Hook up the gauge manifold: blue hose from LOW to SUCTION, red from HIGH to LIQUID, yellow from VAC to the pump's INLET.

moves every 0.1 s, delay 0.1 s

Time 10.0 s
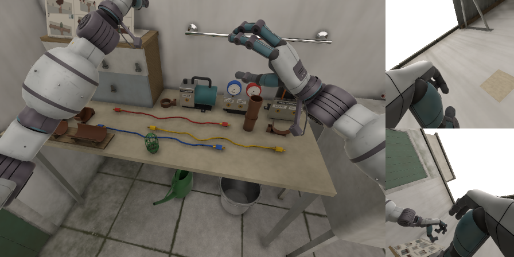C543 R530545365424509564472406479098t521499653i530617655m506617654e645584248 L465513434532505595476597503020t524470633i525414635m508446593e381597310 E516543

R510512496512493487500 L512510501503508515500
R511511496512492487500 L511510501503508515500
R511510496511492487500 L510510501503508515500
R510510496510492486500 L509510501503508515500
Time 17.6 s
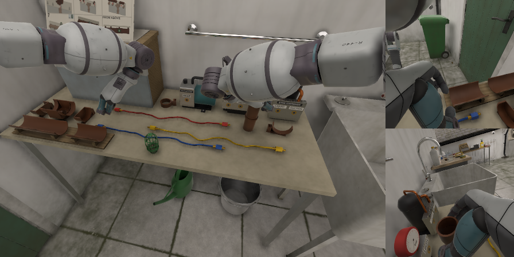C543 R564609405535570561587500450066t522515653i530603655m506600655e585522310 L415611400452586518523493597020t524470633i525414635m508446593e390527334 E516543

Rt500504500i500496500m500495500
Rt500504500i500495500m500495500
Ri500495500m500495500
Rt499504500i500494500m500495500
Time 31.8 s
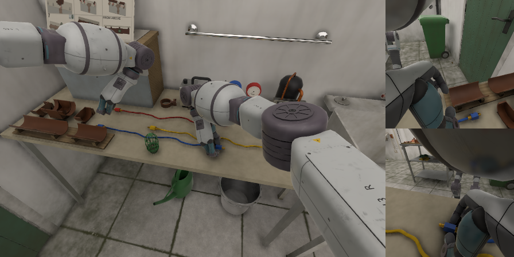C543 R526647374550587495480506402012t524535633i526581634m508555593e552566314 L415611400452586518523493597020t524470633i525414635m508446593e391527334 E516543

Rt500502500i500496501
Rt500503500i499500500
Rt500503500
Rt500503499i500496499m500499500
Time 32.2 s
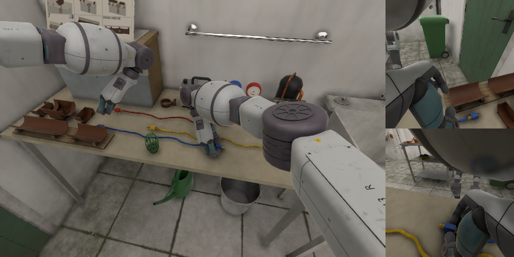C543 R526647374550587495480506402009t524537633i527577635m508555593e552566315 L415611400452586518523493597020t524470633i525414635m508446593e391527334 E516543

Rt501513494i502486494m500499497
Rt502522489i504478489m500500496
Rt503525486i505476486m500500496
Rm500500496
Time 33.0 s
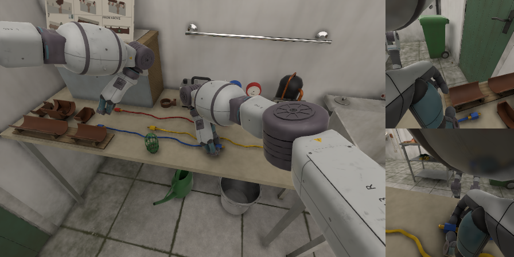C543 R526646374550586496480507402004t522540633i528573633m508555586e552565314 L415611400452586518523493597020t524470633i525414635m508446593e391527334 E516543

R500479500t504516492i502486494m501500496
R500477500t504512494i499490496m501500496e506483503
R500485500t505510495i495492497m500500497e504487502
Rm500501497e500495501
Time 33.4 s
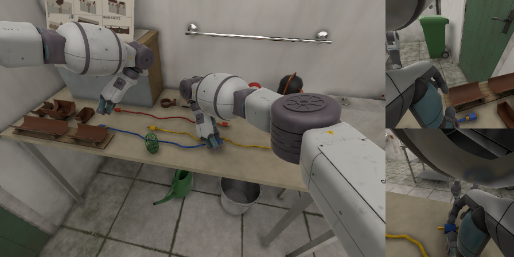C543 R526638374550586496480507402003t521540633i530572634m509555581e556560315 L415611400452586518523493597020t524470633i525414635m508446593e391527334 E516543

hold
hold
hold
R509495502500499500500 L506509499502501498500
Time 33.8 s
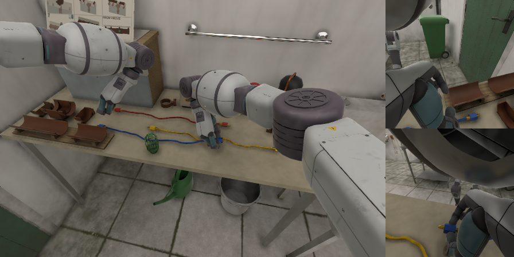C543 R526637374550586496480507402005t522538633i527572634m509556578e556559315 L415612400452586518523493597020t524470633i525414635m508446593e391527334 E516543

R520491502500497500500 L511519497504501497500
R530494496500495500500t504515494i502490496 L516526496504501497500
R536498489500494500500t503513494i501491496e540480497 L519528496503501498500
R540496486500493500500e543473496 L522528495500500499500
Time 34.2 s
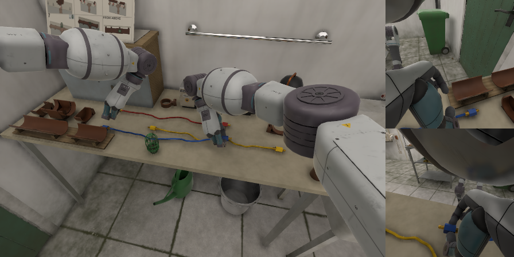C543 R533635374551586498484507402005t522538633i527572634m509556578e563556315 L420618399455587522524488596020t524470633i525414635m508446593e391530334 E516543

R540491486500494500500t503516493i502489495m500500501e543477493 L522527495498500501500
R534488490499496501500t504519491i503486493e533479493 L520524496497500502500
R527486495499498501500t504521490i503484492e521474495 L517519496497500502500
R519487498t505523488i503482490e512478497 L512514497498499501500
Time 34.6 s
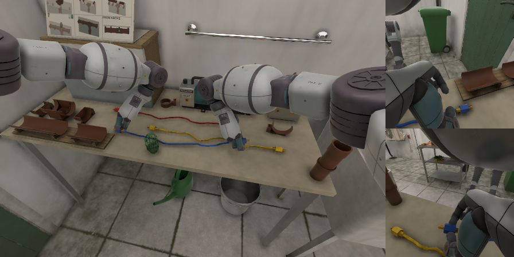C543 R549632369550586503493507401005t522538633i527572634m509556579e580546312 L428630397454587520524490597020t524470633i525414635m508446593e398536338 E516543

R512491498m500500499 L508510497498500500500
R506494500t505520490i503484492 L504504500499500500500
Rt504516493i500488494m500501498
Rt504512495i499492496
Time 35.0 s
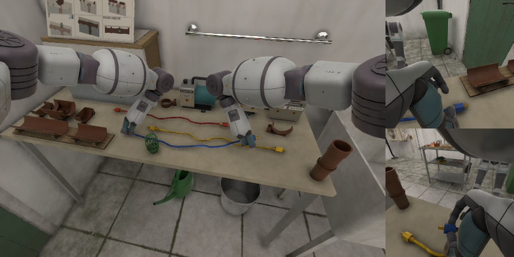C543 R556628368550586503494507400004t521539633i530572634m509556578e585540311 L432634396453587518524493597020t524470633i525414635m508446593e403539340 E516543

R500500500i498492496
Rm500499501
hold
hold
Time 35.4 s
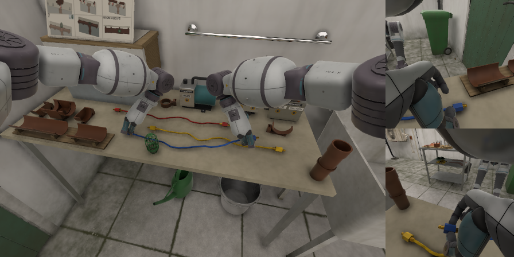C543 R556628368550586503493507400005t522539633i527573634m509557577e585540311 L432634396453587518524493597020t524470633i525414635m508446593e403539340 E516543

hold
L493510500500503500500
L487519501500506500500
L486525501500506500500
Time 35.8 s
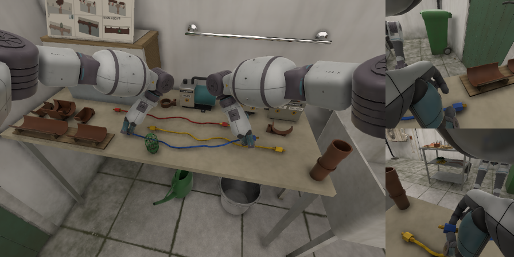C543 R556628368550586503494507400005t522539634i527573634m509556578e585540311 L432635396453587518524493597020t524470633i525414635m508446593e402539339 E516543

L490525501500505500500
L495521500
L499516500
L501508500
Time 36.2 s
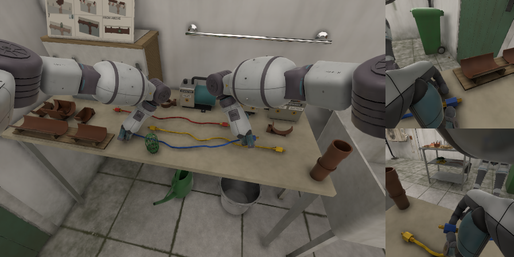C543 R556628368550586503494507400005t522539634i527573634m509556578e585540311 L427646397455587521532494595020t524470633i525414635m508446593e402544339 E516543

hold
Li499500501
hold
Lt500499500
L500503501501500500500t500495500i500504501
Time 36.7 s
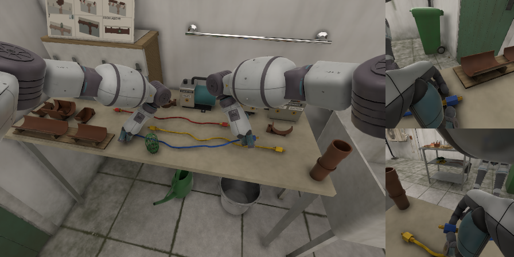C543 R556628368550586503494507400005t522539634i527573634m509556578e585540311 L427648397455587521532494594020t524470633i526415634m508446593e402545339 E516543

hold
hold
L500503501t500498500i500504501
Li500504501
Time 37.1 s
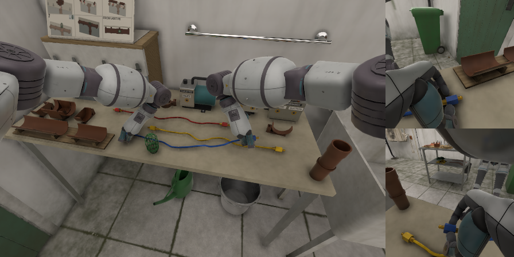C543 R556628368550586503493507400005t522539634i527573634m509556578e585540312 L427648397454586521532494594014t524465633i526418634m508446593e402545340 E516543

Lt500499500i500504501
Lt500498500i500504501
Lt500497500i500504501
Lt500502500i500504501
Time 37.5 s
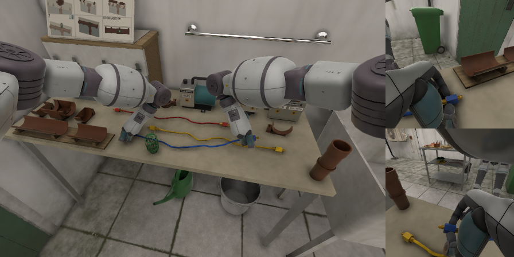C543 R556628368550586503493507400005t522539634i527573634m509556578e585540311 L427648397454586522532493594010t524464633i526422635m508446593e402545339 E516543

Li501504500
Lt500496498i500504498m500500499
Lt501484494i502512494m500500496
Rt502512494 Lt503474488i504520488
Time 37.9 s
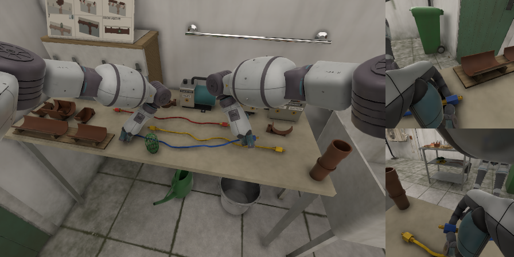C543 R556628368550586503493507400005t522539634i527573634m509556578e585540311 L427648397454586522532493594008t524464633i527426634m508446593e402545339 E516543

L500501500t503473487i504522487m500500496
L500498500m500500496
L500495500t504474487m500500496
L500489500t505475488i503520490m500500496
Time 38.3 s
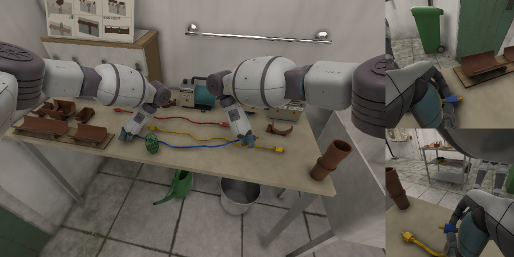C543 R556628368550586503493507400005t521539633i527572634m509556578e585540311 L427647397455586522532493594004t522461633i529428633m508445587e402545339 E516543

L500484500t505479490i502517492m500500496
L500478500t504483492i501514494m500500496
L500477500t504487494i502510496m501500496
L501485500i502509496m501500496e499490500
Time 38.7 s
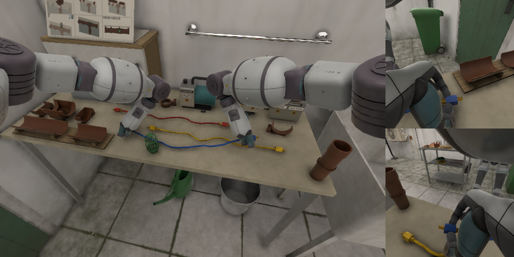C543 R556628368550586502493507400005t521539633i527572634m509556578e585540311 L427640397455586522532493594005t522461633i527428634m508445582e400541338 E516543

Lt504485493i502512494m500500497
Lt504482492i502514493m500499498
Lt505479490i503517491
Lt505477488i504519490
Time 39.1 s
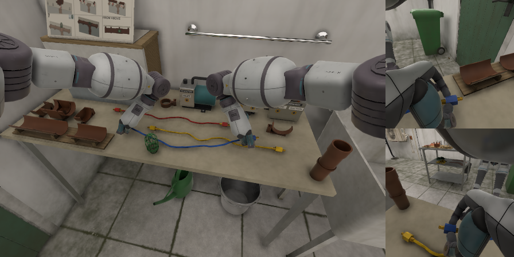C543 R556628368550586503493507400005t521539633i527572634m509556578e585540311 L427637397455586522532493594005t522461633i527428634m509445579e400539338 E516543

R500498500 L501498500t506473485i505522487
R504492501502498500500 L507489503501502499500
R508485502503495501500 L514478507502504498500t507472485i505523486
R512478502504493503500t503514493i502489495 L521468510503506497500
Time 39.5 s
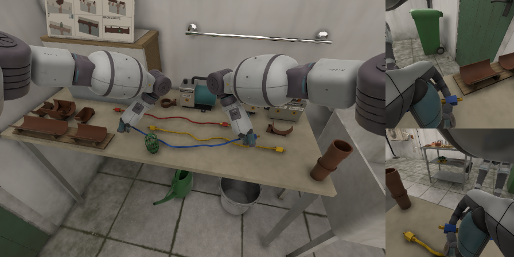C543 R557626368550586505496509400005t521539633i527572634m509556578e586538311 L429635398456587524534492594005t521461633i527428634m509444579e400538338 E516543

R515474503505492503500t502512494i502491496 L526462511504508497500
R517472504506491503500t503514493i502489495 L528459513504509497500
R517472504506490502500t503512494i502491496e519466488 L529459513504509496500e507475501
R518472505506490502500e516459487 L531460513505509496500
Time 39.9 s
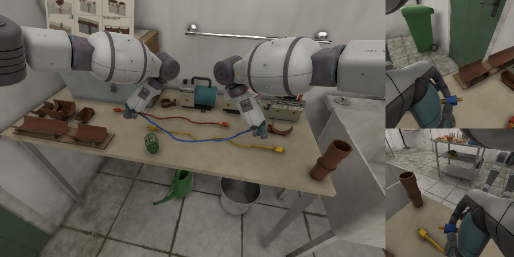C543 R562616370546587516506515401005t521539633i528572634m509556578e595529307 L439620403462587532543486589005t521461633i527428634m509444579e401530339 E516543

R519471506506489502500t503514494i502489495e518465486 L532460512505510497500
R521474505505488502500t503516493i502487494e521474484 L535463510505512497500
R524476506505486502500t503512494i501490496 L539465509505514497500
R527481507504485501500i501491496 L542471507504516498500
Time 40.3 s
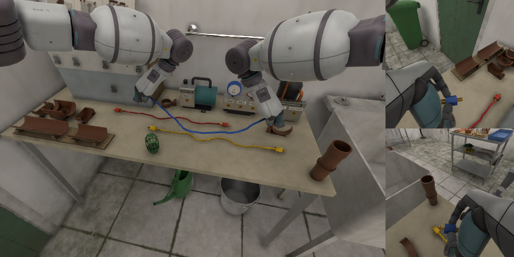C543 R572604374538586533524525406005t521539633i528572634m509556578e603514301 L456602409475586545557476579005t521461633i527428634m509444579e406520339 E516543

R529483509504484500500t504513494i501490495 L544474506503517499500
R529489509502483500500t503512495i501491496 L544483504502517500500
R528494508500483499500t503515493i501489495 L545489502501518501500
R528498508499483498500t504518491i502486493e520502486 L545495501500519502500
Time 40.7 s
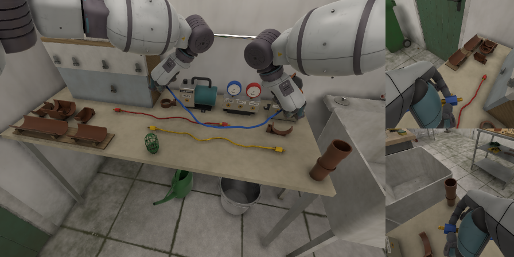C543 R583597378528585545546529416005t521539633i528572633m509556578e613508293 L475592411488584553575473561005t521461633i527428634m509444579e414514341 E516543

R527502508498483498500t504520490i503484491 L544499499499519502500e526492504
R528506508497483498500t505523489i504482490 L544503498499518502500
R528506508497483498500t505525487i504479488 L545505497499518502500
R527512507497483498500t506526486i505478487 L545514495498518503500
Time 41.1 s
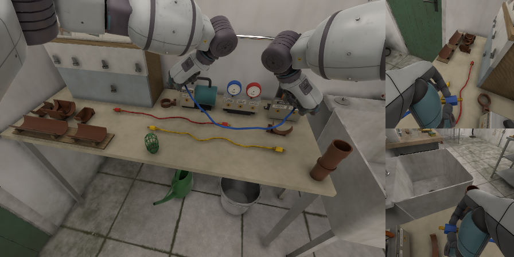C543 R593598381519586548565525428004t521539633i527572634m509556578e620508287 L493591411499584554588475541005t521461633i527428634m509444579e425511342 E516543

R526516508497483498500 L545518495498518503500
R525521508498484498500 L544524495498517502500
R523524507498485498500 L543529494499516501500
R520525506498487498500 L541533493499515501500
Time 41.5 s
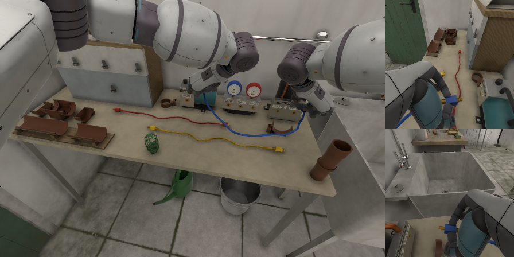C543 R606605385509588547583520448004t520539633i527572634m509556578e626511282 L515601408510586549597481514005t521461633i527428634m509444579e438514344 E516543

R517525506499488499500 L539534494500514501500e529516503
R515526505500489499500 L534533494500512501500e528515502
R513524504500490499500e509515495 L530531495500510500500e523514501
R509518504500492500500e509514496 L524525496500508500500e519514501
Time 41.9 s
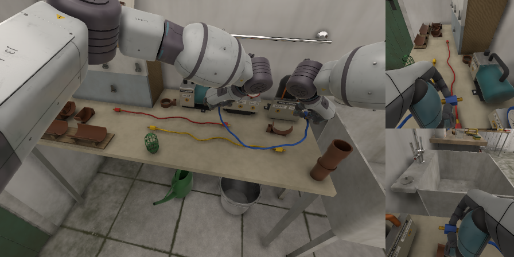C543 R612615387503589546591517461004t520539633i527572634m509556578e630516280 L530613405516587546598483497005t521461633i527428634m509444579e451521346 E516543

R506515502500495500500 L517519497500506500500
R503507501500497500500t506524487i505479487 L509509498
Rt505520490i504483490m500501499
Rt505516492i503486492m500501498
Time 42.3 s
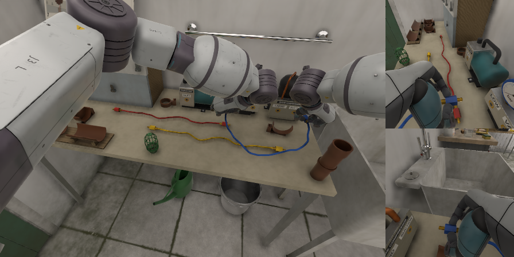C543 R615620388499589546594517470004t520539633i527572634m509556578e632520278 L538621403520587545598483489005t521461633i527428634m509444579e457525345 E516543

Rt504512495i502489495 L499500500
Rt504511495i502490495
Rt503512495m500500501
hold
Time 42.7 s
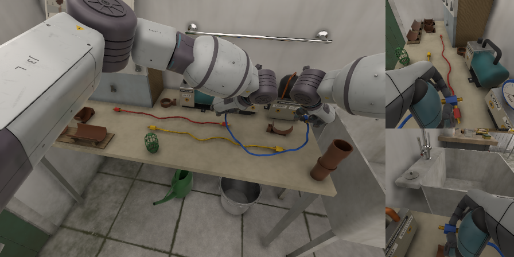C543 R615621388499589546594517469005t521538633i527572634m509557576e633520278 L538621403520587545598483489005t521461633i527428634m509444579e457526346 E516543

R500500501 L500500501
R502501509 L503502508
R503504519 L507504517501499500500
R505508526500501500500t503513494m500499501 L510508525501498500500
R506511529t503516492i502487493 L511511528501498500500
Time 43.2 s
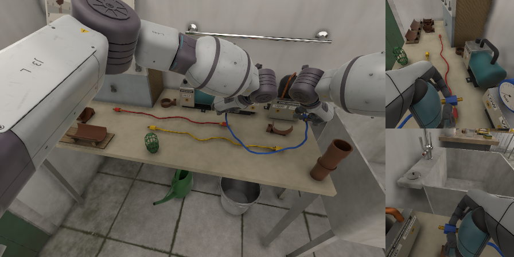C543 R615621392499589546594517470005t521538633i527572634m509557577e631521281 L539622407520587546598483489005t521461633i527428634m509444579e459527346 E516543

R505515526500501500500t504519491i503485492 L509515524501498500500
R504519519t504522489i503483490 L506519518
R503518512t505524488i504481489 L503519512
R501515507t506526486i503479487 L502515508
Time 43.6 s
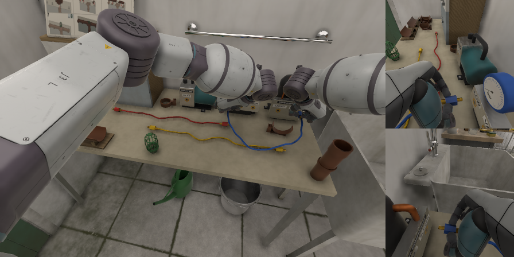C543 R617627402499589545593517468005t521539633i528572634m509556578e624528288 L543627416519587546598483492005t521461633i527428634m509444579e467535344 E516543

R501509503 L501508504
Rt507524488 L500503501
R500499500t506520490i504482489m500501499 L500500499501500500500
Rt505516492i503485491m500501498
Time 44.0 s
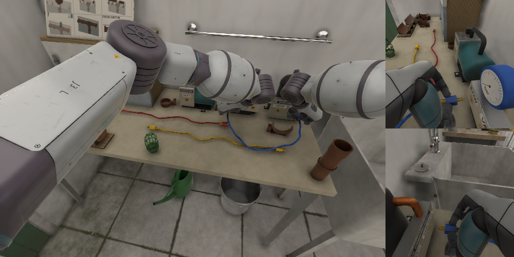C543 R618632405499589546593517468004t520540633i527572634m509556578e622532290 L544633419519586547598483492005t521461633i527428634m509444579e469538344 E516543

Rt505513495i503488494
Rt504511495i502490495 L500500501
R500504505501501499500m500500501 L501503505
R501508511502503499500 L503507510500499499500
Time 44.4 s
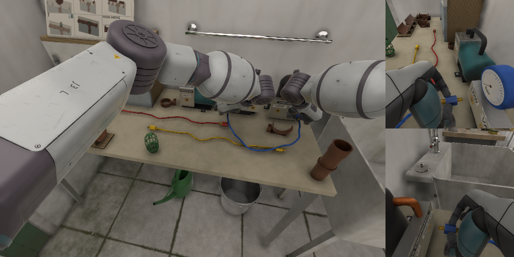C543 R618632405499589546593517468005t521539633i528572634m509557576e622532290 L544633419519586548598483492005t521461633i527428634m509444579e470538344 E516543

R501507512501503499500t504513494m500499502 L504506512
R502502511 L503501511
R501498508t503512495 L502497508
R500498505 L502498505
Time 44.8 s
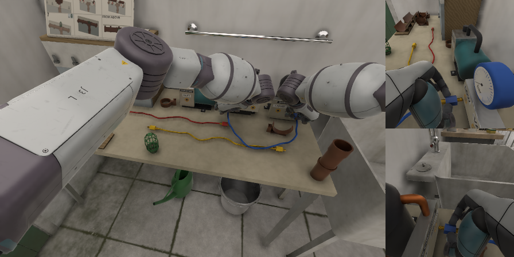C543 R618634409502588547592517465005t521538633i527572634m509556578e618535293 L545635423519586548598482493005t521461633i527428634m509444579e473541343 E516543

R500499503t503513495 L502499504t508472485
R500501503t503512495 L501501503
R502502502t504515494i502488494 L499503502
R503503502t505517492i503486492 L498503502
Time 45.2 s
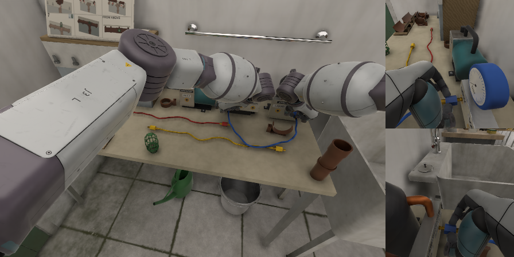C543 R619634411502588547592517465005t521539633i527572634m509556578e617536295 L546634426519586548598482493005t521461633i527428634m509444579e474542343 E516543

R502505502t505520490i503484490 L498505502
R500506502t506522489i504481489 L500506502
R501505503t506524488i501480488 L500506502
R502504503t507524488i500479488e496500503 L498504502
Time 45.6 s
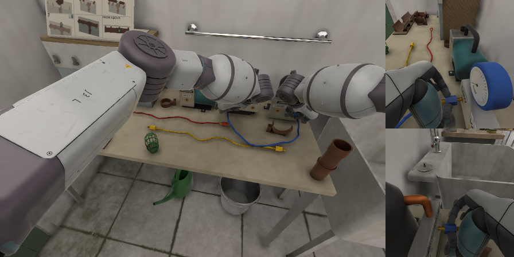C543 R619635412502588548592517465003t520540632i532571633m509556578e617537295 L545636426519586548598482493005t521461633i527428634m509444579e474543343 E516543

Ri504478486 L498502501
R499498501t507522490i503480488 L499499501
R499498501t507518492i504483490m500500499 L500499501
R499497502t506514495i503487493m500501498 L501498501
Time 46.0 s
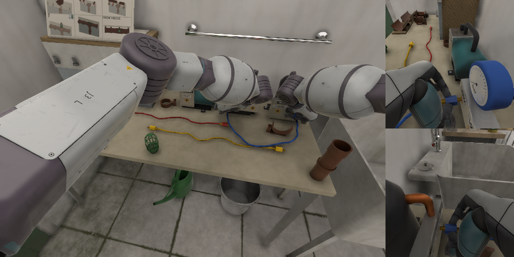C543 R620637412502588547592517465003t520540632i527572634m509556578e616537295 L545637427519586548598482493005t521461633i527428634m509444579e474544343 E516543

Rt505513495i502488493m500501499
Rt505516493i503485491
Rt506519491i503483490m500500501 L500499501
Rt506522489i504481488
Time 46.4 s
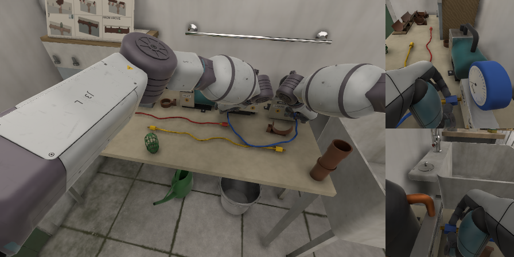C543 R619636412502588547592517465005t521539633i527572634m509557577e616537295 L545637427519586548598482493005t521461633i527428634m509444579e475543343 E516543

Rt506525487i505478486m500499501
R500499501501500500500i505478485 L500499502
R500499502 L501500504499500500500
R500499503502500499500 L502500506
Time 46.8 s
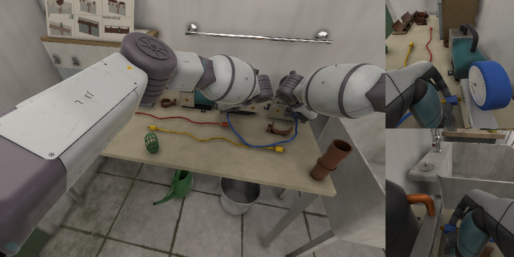C543 R619636412502588547592517465004t521540633i527572634m509556578e616537295 L545636427519586548598482493005t521461633i527428634m509444579e475543343 E516543

R500500504502500499500 L502500507
R500499506 L503500508
R500499508501500500500 L503500510
R500499510 L504500511
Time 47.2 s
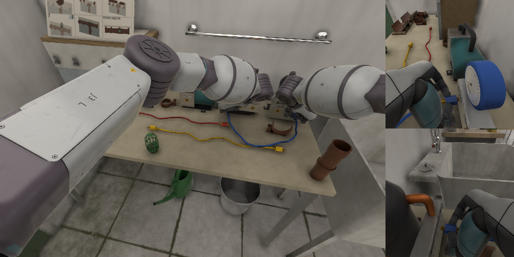C543 R620636413503587549592517465003t520540632i527573634m509556578e616537296 L546637429519586547598482493004t521460633i527428634m509444579e477545343 E516543

R500500511 L505501511
R499499512 L505500510
R499499513t508524487i505478486 L505501511t507474486
R499499514 L505501511
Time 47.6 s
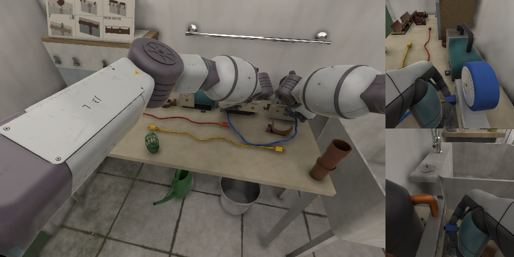C543 R620636416503587550592517465003t519541632i527573634m509556578e614539297 L547636431519586547598482494004t520459633i527426634m509444579e479546343 E516543

R499500514
hold
R499499510
L504501510499501501500
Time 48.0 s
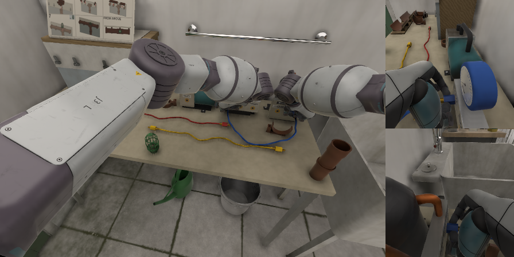C543 R620636417503587550592517465002t518542631i527574634m509556578e613539298 L547637431519586548598482494003t518458632i527425635m509444579e479546343 E516543

hold
hold
R500500505 L502500505
R500500501 L500500502
